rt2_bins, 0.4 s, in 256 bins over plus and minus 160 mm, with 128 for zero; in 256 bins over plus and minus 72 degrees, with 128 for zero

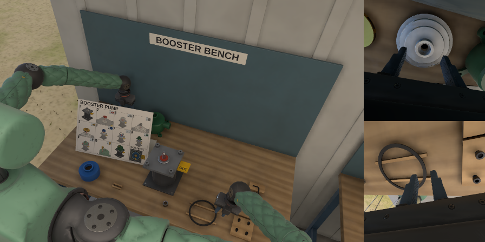R 515 -504 805, 0 26 -97, 0 -97 -26, 24. L 964 211 812, 0 0 -100, -1 -100 0, 66. Base. Camera -151 -510 1997, 68 22 -70, 34 -94 4

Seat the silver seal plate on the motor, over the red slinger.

0 128 128 128 128 128 128 198 129 128 103 128 128 128 102 128 128 128
